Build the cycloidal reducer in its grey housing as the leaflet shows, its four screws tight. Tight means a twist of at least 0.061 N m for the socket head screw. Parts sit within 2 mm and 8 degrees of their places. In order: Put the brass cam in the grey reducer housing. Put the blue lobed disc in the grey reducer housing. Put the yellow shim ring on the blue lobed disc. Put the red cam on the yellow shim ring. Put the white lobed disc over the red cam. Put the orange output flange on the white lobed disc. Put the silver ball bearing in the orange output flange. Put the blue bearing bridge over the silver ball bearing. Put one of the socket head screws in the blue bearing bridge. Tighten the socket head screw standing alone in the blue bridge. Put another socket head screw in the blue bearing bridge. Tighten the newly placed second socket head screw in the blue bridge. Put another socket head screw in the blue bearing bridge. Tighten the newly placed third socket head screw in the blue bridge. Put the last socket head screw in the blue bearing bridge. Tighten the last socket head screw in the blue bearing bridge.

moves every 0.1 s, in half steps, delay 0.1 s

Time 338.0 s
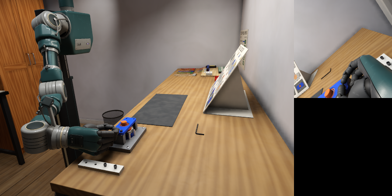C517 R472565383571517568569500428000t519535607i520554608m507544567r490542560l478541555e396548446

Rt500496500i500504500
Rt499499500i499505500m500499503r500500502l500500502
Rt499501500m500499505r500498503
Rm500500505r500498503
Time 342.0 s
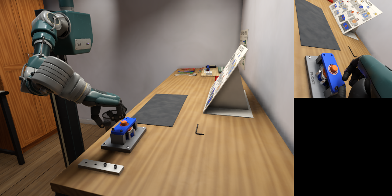C517 R471561382515599508587483547004t518533606i519561608m507543574r490540566l479539559e394531426

R497520504
R499514503
R499508503
R499504503
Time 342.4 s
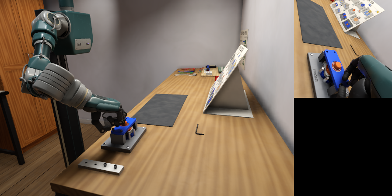C517 R471565382515599508586483547004t518533606i519561608m507543574r490540566l479539559e394532426

hold
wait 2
R498500505
R498502505502498499500
hold
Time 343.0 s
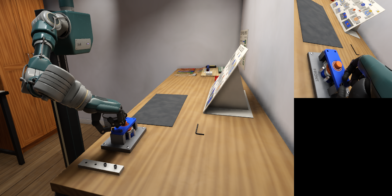C517 R471566382515599508587483547004t518533606i519561608m507543574r490540566l479539559e393532427

hold
hold
Rt500504500i500495500
hold
Ri500495500
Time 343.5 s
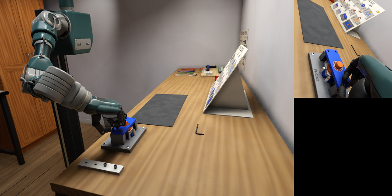C517 R470566383515598509586482548003t518534606i518560608m507543574r490540566l479539559e394532427

Rt500497500i501495500
Ri500497500
Rt500500499i500498498r500500499
Rt500504498i501497497m500500497r500500497l500500498
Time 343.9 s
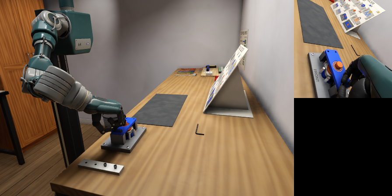C517 R471566383515598509586482548000t518534606i519554608m507543574r490540566l479539559e394532427

hold
Rt500504499i500496499m500500497r500500497l501500497
Rt500504499i500496498m500500497r500500497
Rm500500497r500500497l501501498
Rm500500497r500500497l500500498
